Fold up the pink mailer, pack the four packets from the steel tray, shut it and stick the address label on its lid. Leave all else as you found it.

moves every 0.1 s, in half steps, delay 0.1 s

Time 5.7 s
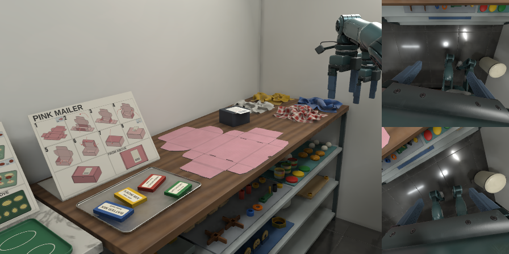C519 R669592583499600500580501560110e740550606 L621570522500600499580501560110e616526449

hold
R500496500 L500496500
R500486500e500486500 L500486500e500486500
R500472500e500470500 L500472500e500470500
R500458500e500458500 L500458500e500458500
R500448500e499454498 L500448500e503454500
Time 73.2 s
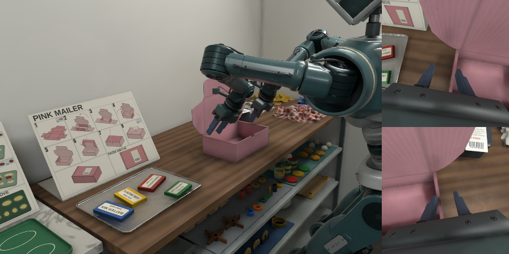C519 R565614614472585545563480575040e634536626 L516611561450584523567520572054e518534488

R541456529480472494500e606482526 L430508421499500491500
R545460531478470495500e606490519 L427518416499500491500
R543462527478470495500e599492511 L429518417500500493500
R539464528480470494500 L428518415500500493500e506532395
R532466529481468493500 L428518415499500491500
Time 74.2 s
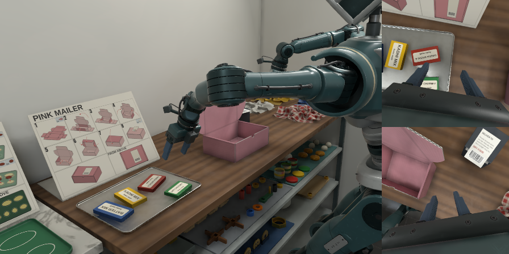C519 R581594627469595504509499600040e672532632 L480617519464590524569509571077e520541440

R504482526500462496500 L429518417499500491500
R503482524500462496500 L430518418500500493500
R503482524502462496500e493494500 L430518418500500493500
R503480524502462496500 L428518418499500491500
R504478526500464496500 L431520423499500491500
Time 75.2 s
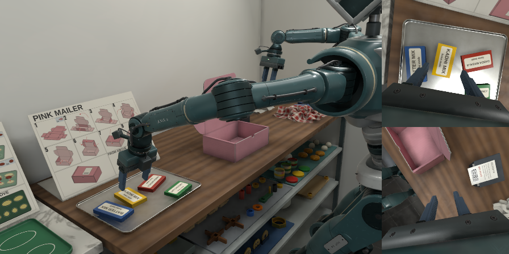C519 R583584640478597486445500584040e669532632 L451624487475594524570500571077e523548433

hold
hold
hold
L492524503
L486548504499502498500
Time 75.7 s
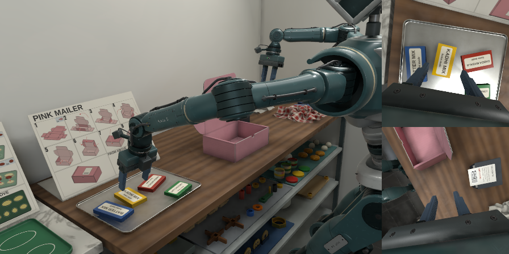C519 R584583641480597485440500580040e668532632 L451624487475594524570500571077e523547433

L489554505
L495540503
L498532501
L500530500
L499520498
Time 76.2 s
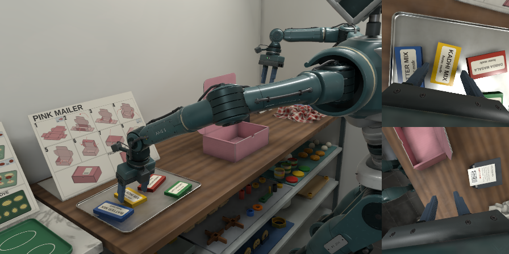C519 R584583641480597485440500580040e668532632 L449636488476594524571500570077e520552439

hold
hold
L500500500500500500460
L500500500500500500460
L500500500500500500460
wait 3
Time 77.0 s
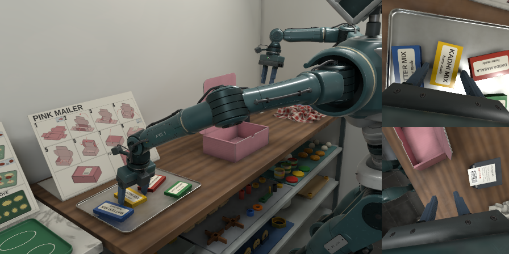C519 R584583641480597485440500580040e668532632 L449637488476594524571500570074e520553439

L500500500500500500460
L500500500500500500460
L500500500500500500490
L500500500500500500490
L500500500500500500490
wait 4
L502464503
L508430509e507466477
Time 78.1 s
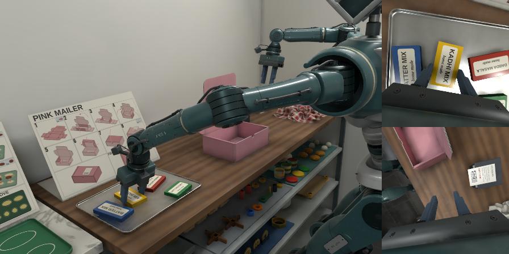C519 R584583641480597485440500580040e668532632 L449637488476594524571500570057e520553439

L525424529
L547446549
L563462567
L574470577502498499500
L580474582e499480506
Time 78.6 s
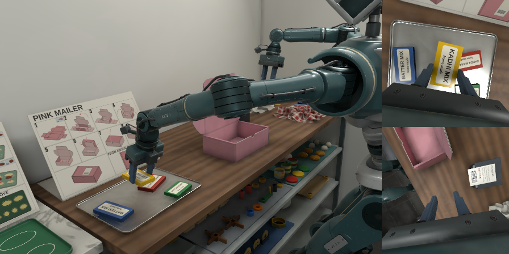C519 R584583641480597485440500580040e668532632 L458623497476594524571501570057e522546434

L578478581
L578480581500500500500
L581480581
L581478581500498500500
L581478581e485478547
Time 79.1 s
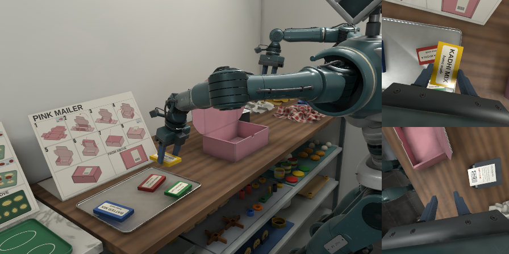C519 R584583641480597485440500580040e668532632 L479617518475594524570500571057e520542439

L582480583
L580480580
L580480580
L582480579502498499500e489480573
L583478580e493474580
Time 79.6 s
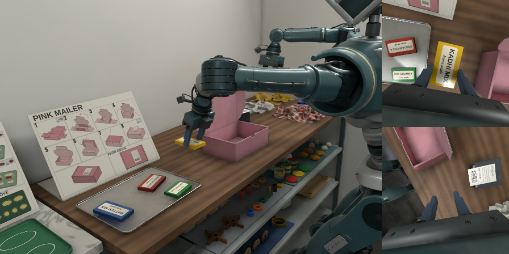C519 R584583641480597485440500580040e668532632 L500611538475594523570501572057e516538453

L583478580
L580480580
L581482581
L581486584e514486598
L579492585502498499500e521488602
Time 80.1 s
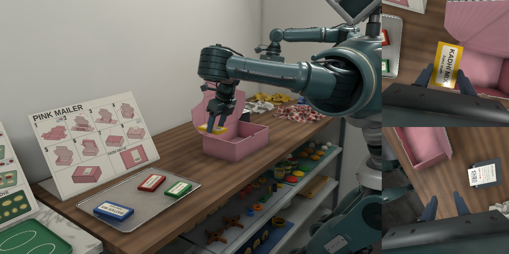C519 R584583641480597485440500580040e668532632 L521606558475594523569500572057e516533476

L575498587
L574504588
L571512588500500500500
L566520586e547518598
L556534576e546520582
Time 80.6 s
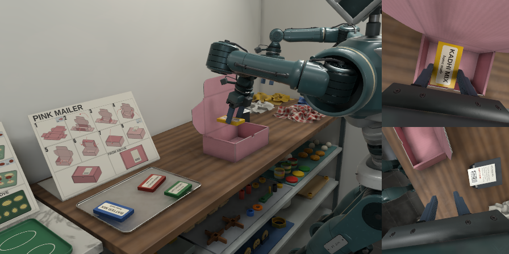C519 R584583641480597485440500580040e668532632 L540606581475594523568500573057e524534503

Re499494498 L545548561
L530568540
L515582521
L505590508
L501592502500498500500
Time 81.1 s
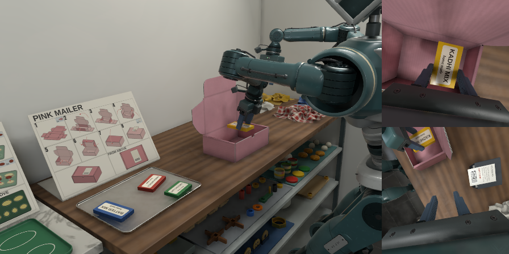C519 R584583641480597485440500580040e668531632 L551621595475594523568500573057e533543519

L500576500
L499554498e510526508
L499528498e504508502
L501510497
hold
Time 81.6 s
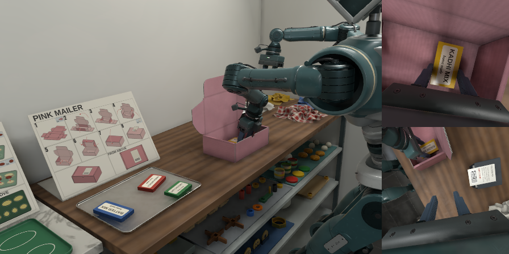C519 R584583641480597485440500580040e668530632 L551637595475594523567500574057e535553522

hold
L500502500500500500515
hold
hold
L500498500
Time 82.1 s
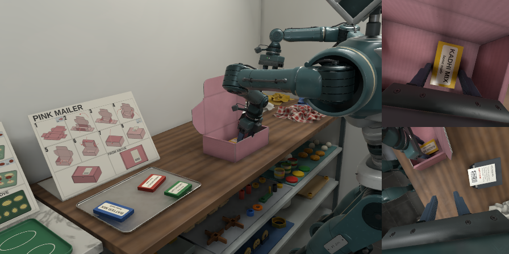C519 R584583641480597485440500580040e668531632 L551638595475594523567500574072e536553522

L500492500
L500458500
L500422500
L496404498
L490412492e485446479
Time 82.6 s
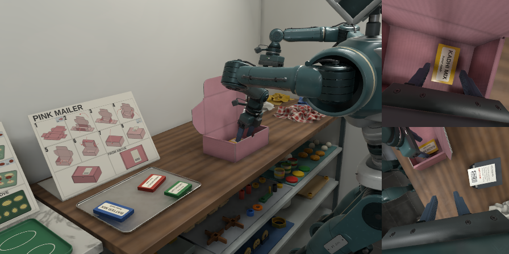C519 R584583641480597485440500580040e668531632 L551630595475594523568500574072e534548521

L479428478e479452470
L466442465500498500500e470456452
L450464446e463470441
L438478435500496500500e458480429
L429490424500496500500e457488419
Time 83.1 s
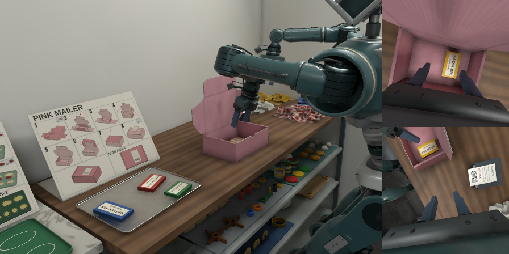C519 R584583641480597485440500580040e668531632 L544612588474594523567500574072e528537511

L429496419500496500500e461492414
L426498419500496500500e467494412
L426498419498496501504e473494411
L425502417497496499500e478496408
L428504418499496498500e485500411
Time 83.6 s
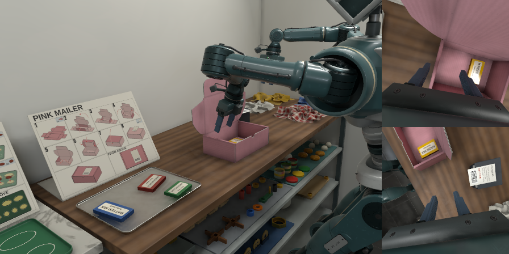C519 R584583641480597485440500580040e668531632 L526611567474594522564500577072e518534488

L425506417500496500500
L426508419498496501500
L428510418498496501500
L425512417500494500500e504510420
L426512419500494500500
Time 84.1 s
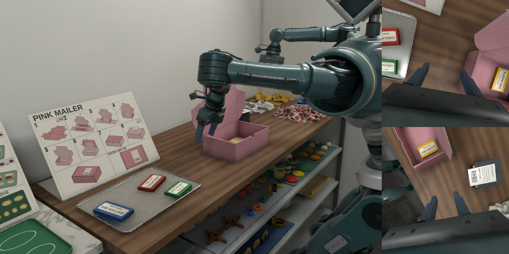C519 R584583641480597485440500580040e668531632 L507612546473594521562500579076e515536464

L426510419
L428512418498496501500
L428512418
L428512418500496500500e517510444
L427512416500496500500e517508452
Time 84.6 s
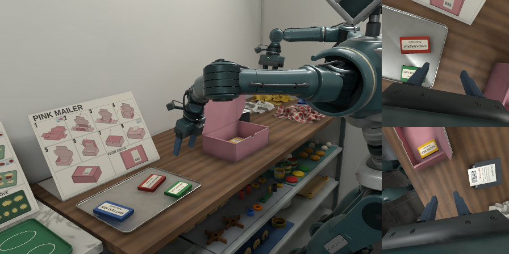C519 R584583641480597485440500580040e668531632 L488615526472594520559500581076e518540445

L428512418500494500500e515510460
L427514416
L429514419498496501500
L428514418498496501500
L429512419500496500500
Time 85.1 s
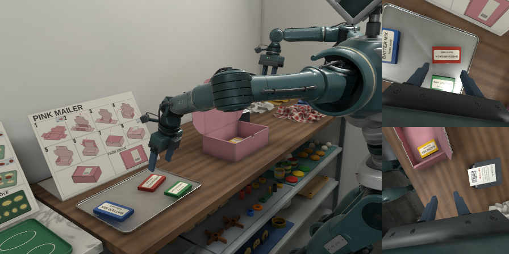C519 R584583641480597485440500580040e668531632 L469619504472594519556500583076e522543434

L429512417500496500500
L429512417500496500500e500506500
L429514419500496500500
L427512421498496501500
L433514422498496501500
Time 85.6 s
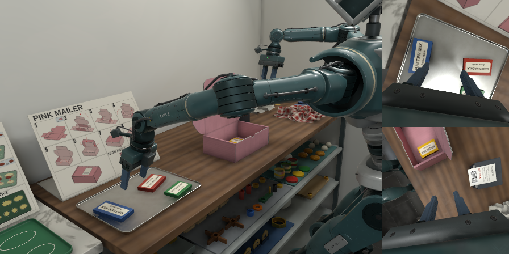C519 R584583641480597485440500580040e668531632 L450622484472594518553499585076e523546432

L451508443
L469504465501498502500
L485502483
hold
hold
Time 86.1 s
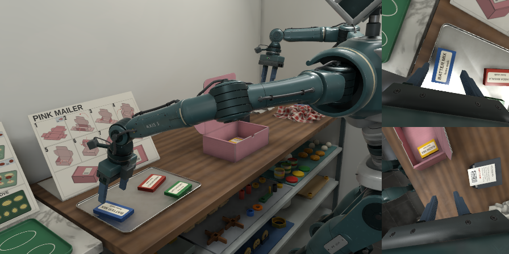C519 R584583641480597485440500580040e668531632 L438624471471594518551500586076e521549436

hold
L500534500
L499564498
L499570498
L497550499
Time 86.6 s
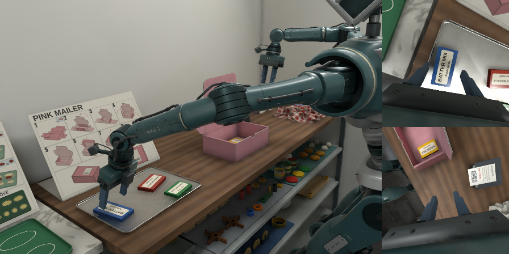C519 R584583641480597485440500580040e668531632 L438631471471594518551500586076e521552438

L500526500
L500510500
hold
L500500500500500500460
L500500500500500500460e498492504
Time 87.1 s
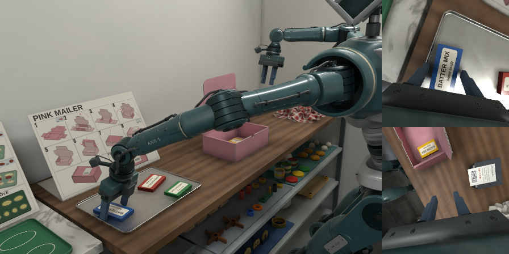C519 R584583641480597485440500580040e668531632 L438637470471594518551500586076e520556440

L500500500500500500460
L500498500500500500460
L500500500500500500490
L499498498500500500490
L500500500500500500490
L500500500
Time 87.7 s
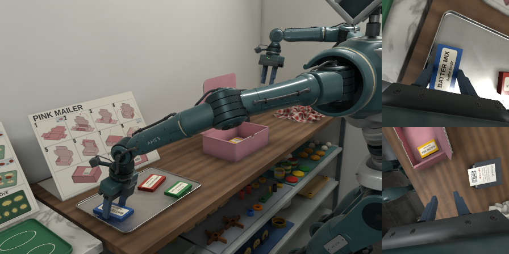C519 R584583641480597485440500580040e668531632 L438637470471594518551500586057e520555441

hold
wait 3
L502462503
L507428507
L524424527
L547448549500502500500
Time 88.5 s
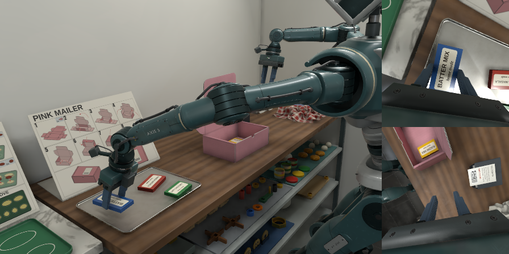C519 R584583641480597485440500580040e668531632 L439628471470594518551500586057e521551438

L562464570500504500500
L572470578499506498500
L575476583e506480491
L576478585500504500500e504482495
L576480585502506499500e497484507
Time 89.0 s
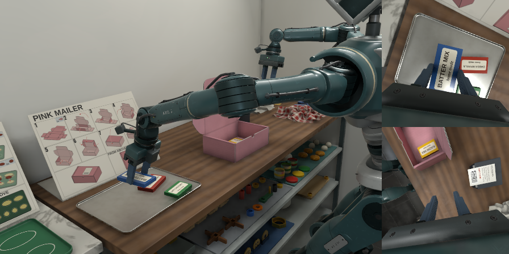C519 R584583641480597485440500580040e668531632 L456619490471594518554501584057e524545431

L578482584502506499500
L579482585
L576484585500504500500
L577486586500506500500
L579486585500506500500e483480544
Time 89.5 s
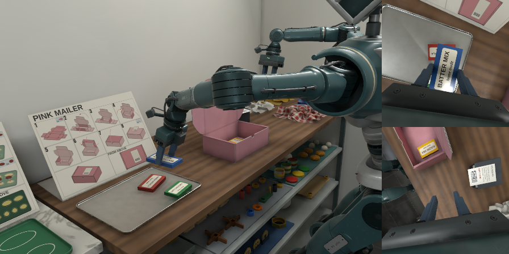C519 R584583641480597485440500580040e668531632 L477615511472594519557500582057e522542434

L579484585502504499500e482476554
L579484585502504499500
L579486585500506500500
L578486584500506500500
L579484585502506499500e487482581
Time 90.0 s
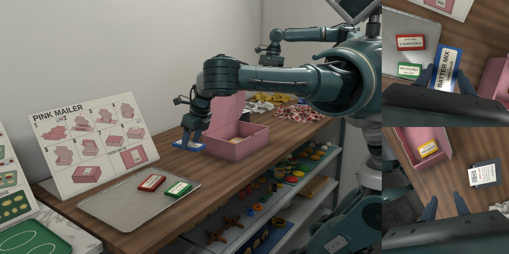C519 R584583641480597485440500580040e668531632 L497611533472594521561501579057e518537448

L582484586e491480588
L582484586502504499500e496480592
L581486584499506498500
L578486584500506500500
L577486586502506499500
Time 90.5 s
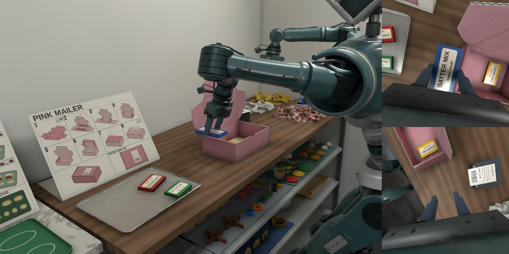C519 R584583641480597485440500580040e668531632 L518607554474594521564500577057e516532471

L572494589502504499500e519494599
L560506590500504500500e525500600
L546526585500504500500e526518595
L529548574502504499500e522530573
L514574545
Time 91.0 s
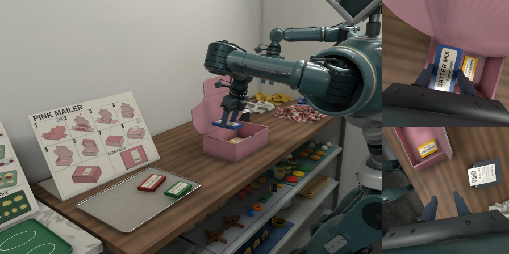C519 R584583641480597485440500580040e668531632 L533610576475594522567501574057e521533496

L504590518501502502500
L501600502
L499594498
L499576498e506540513
L499554498
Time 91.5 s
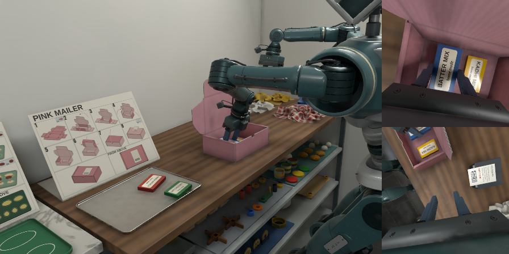C519 R584583641480597485440500580040e668531632 L535633581475594523568500574057e523547505

L500528500
hold
hold
hold
L499500498500500500514
hold
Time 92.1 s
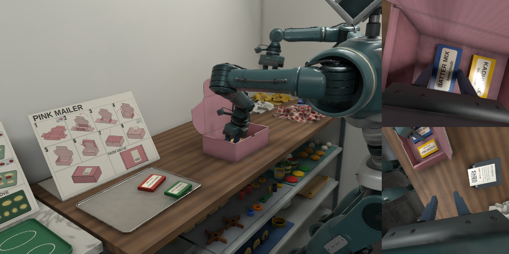C519 R584583641480597485440500580040e668531632 L535638581475594523568500574057e524550507

hold
hold
L500478500
L501438502
L498408501
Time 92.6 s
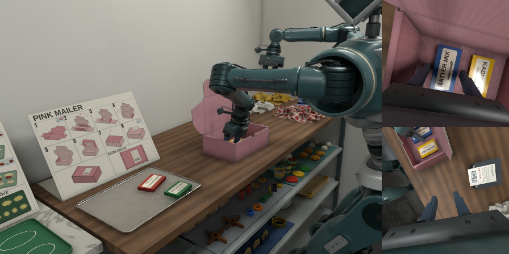C519 R584583641480597485440500580040e668531632 L534635581475594523568500574071e524550506

L493400497e492438476
L482414486500504500500e490446469
L466432476500514500500e483458450
L447454460499524498500e476476430
L431472449499532498500e473490415
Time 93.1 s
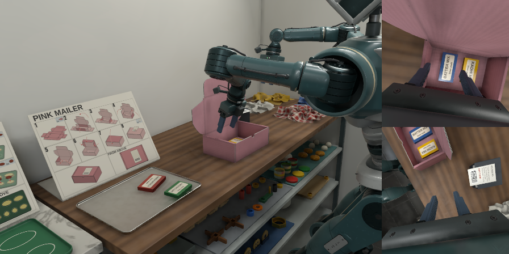C519 R584583641480597485440500580040e668531632 L530613577476594525572500569071e521537498

L421488438500536500505e475498403
L417498431500536500500
L416506425500538500500
L419514423498538501500
L422518424498538501500
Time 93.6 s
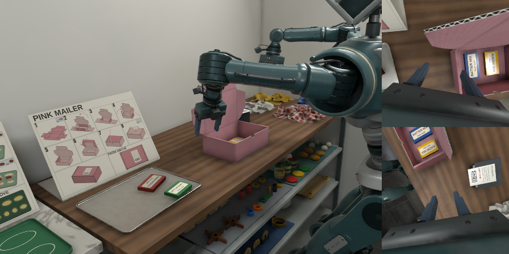C519 R584583641480597485440500580040e668531632 L509611560486594531590499543076e515537474

L424520423500538500500e501520426
L423522421500538500500
L423520421500538500500
L425522422498538501500
L425522422498538501500
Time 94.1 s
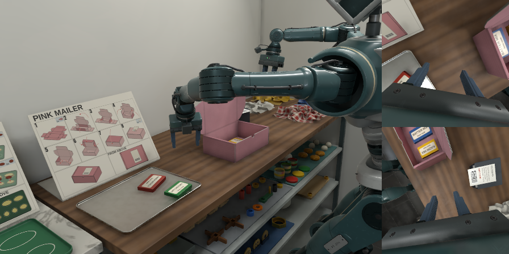C519 R584583641480597485440500580040e668531632 L489616541497594534599499511076e515543455

L425522422500538500500
L424520420500538500500e501520490
L427520421500538500500e499516503
L425520422500540500500
L438518435500534500500
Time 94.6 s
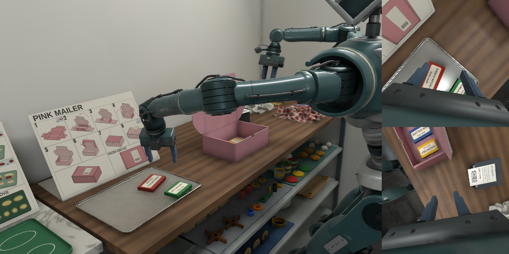C519 R584583641480597485440500580040e668531632 L470622520508594533597499478076e516549450

L457514454500522500500
L478508476499512503500
hold
L496500498
hold
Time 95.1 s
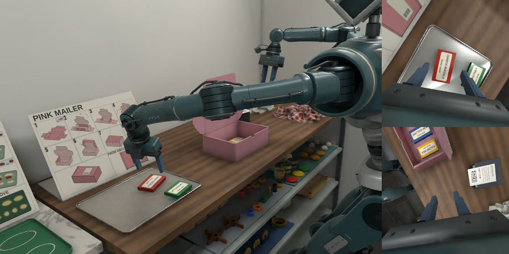C519 R584583641480597485440500580040e668531632 L462624512513594532593500463076e516554455

hold
L500534504
L501564506500502500500
L502572503
L500550500
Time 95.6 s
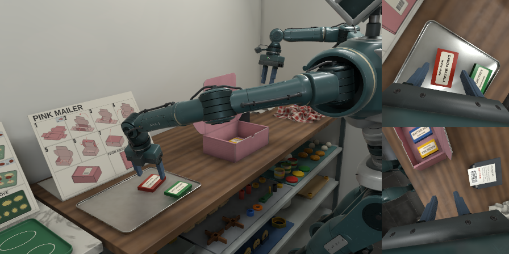C519 R584583641480597485440500580040e668531632 L462633513513594531593500462076e515557457

L500526500
hold
hold
L499500498500500500460
L499500498500500500460
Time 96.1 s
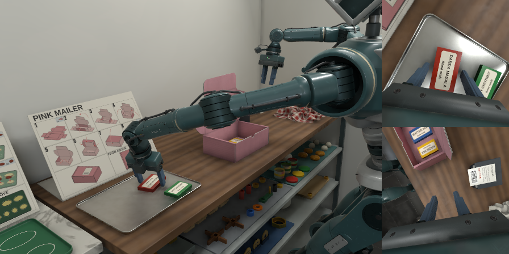C519 R584583641480597485440500580040e668531632 L462637513513594532593500463076e516561459

L500500500500500500460
L503500501500500500460
L500500500500500500460
L499500498500500500490
L500500500500500500490
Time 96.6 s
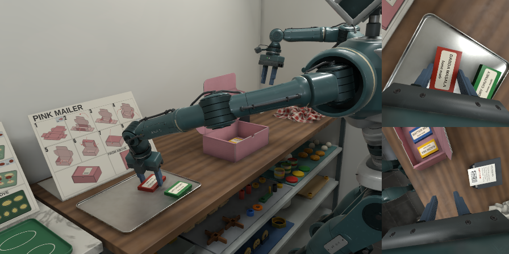C519 R584583641480597485440500580040e668531632 L462637513513594532593500463057e516561459

L500500500500500500490
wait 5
L503464501e497474488
L508432505500498500500e499452472
L526422515500492500500
L550440528500484500500
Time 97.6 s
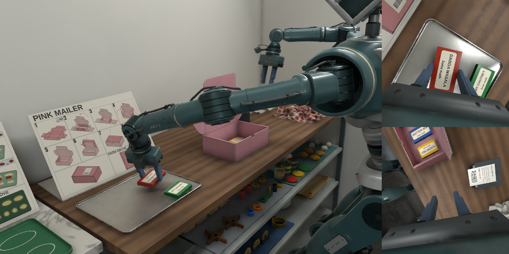C519 R583583641480597485440500580040e668531632 L462630513512594532593500463057e515556456

L571452538500476500500
L584460544500472500500
L590464550499472498500
L588470554501472497500
L585474560502472499500e502474499
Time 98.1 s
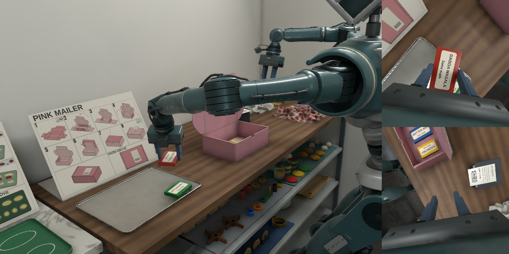C519 R584583641480597485440500580040e668531632 L480618522505594533599501483057e518547444

L584476563500472500500
L584476568500472500500
L581480570502470499500
L579482571502470499500
L581482570502470499500e489474566
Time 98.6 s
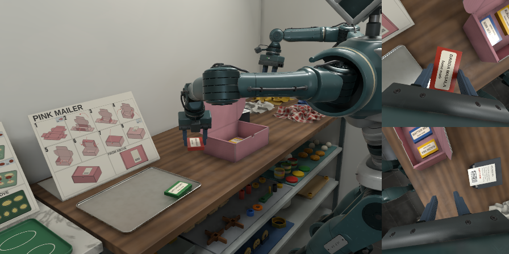C519 R584583641480597485440500580040e668531632 L502612539497594534600501508057e517542448

L582482571500472500500e490474575
L582480571500472500500e493478584
L582482571501470497500e497480586
L582482571502470499500
L581480570502472499500
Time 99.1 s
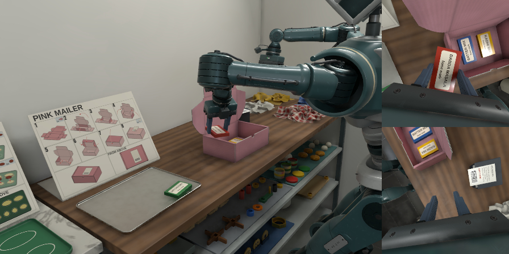C519 R584583641480597485440500580040e668531632 L523608556489594532594500533057e515536468

L582482571502472499500
L576488573502470499500e527484608
L566494576500470500500
L550504584500470500500
L537518590500472500500
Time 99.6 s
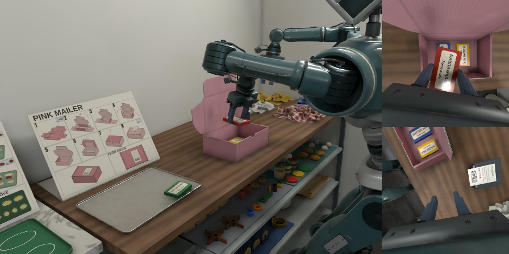C519 R584583641480597485440500580040e668531632 L543604575481594528583500556057e520532495

L522534585502472499500
L513546574502474499500e546532577
L507564552500484500500
L503580531
L501588513
